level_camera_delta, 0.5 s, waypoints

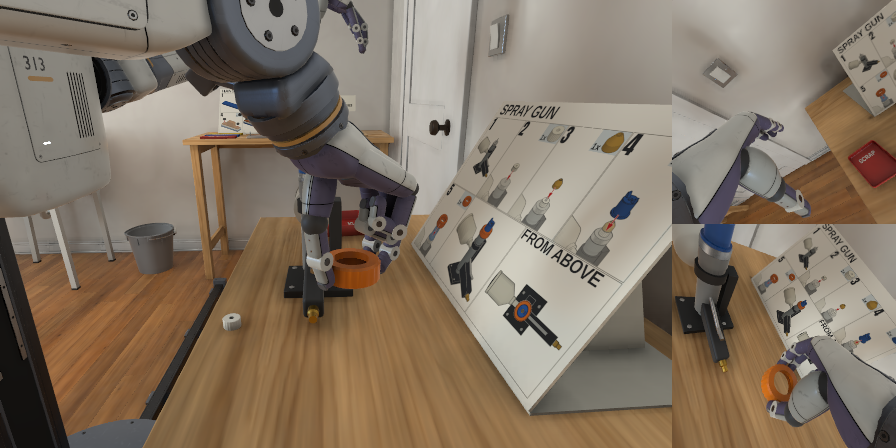R 13 150 338, 0 100 1, 76 0 65, 45, tips 15 16 124, 24 77 126, 6 77 126, -10 43 56, -22 42 51. L 0 -103 926, 0 100 0, -100 0 -4, 96, tips 15 12 123, 21 -106 124, 4 -106 125, -13 -107 122, -28 -104 102. Camera 276, 0 31 95, 100 1 0

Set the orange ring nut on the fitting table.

R505590475499577500486t503534490i497481496m499482494r500500500l500500500 L500500501
